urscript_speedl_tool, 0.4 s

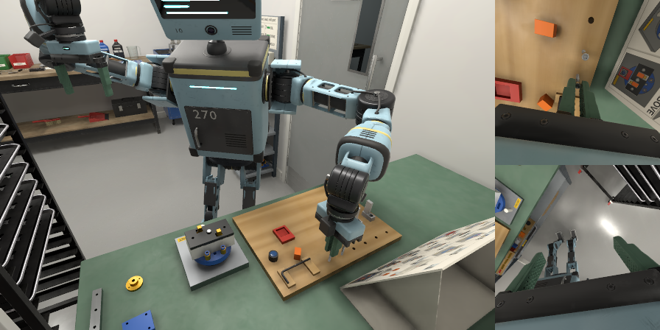R -428 193 693, 0 100 0, -98 0 19, 110. L 216 538 451, 0 100 -1, 45 -1 -90, 9. Base. Camera 603, 0 53 85, 100 0 0

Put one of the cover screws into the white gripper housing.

speedl(in_tool([0.000, 0.000, 0.000, 0.00, 0.00, 0.00]), a=5) # right
rq_move(0) # right
speedl(in_tool([0.000, 0.000, -0.040, 0.00, 0.00, 0.00]), a=5) # left
rq_move(255) # left
set_base([0.000, 0.000, 0.000])
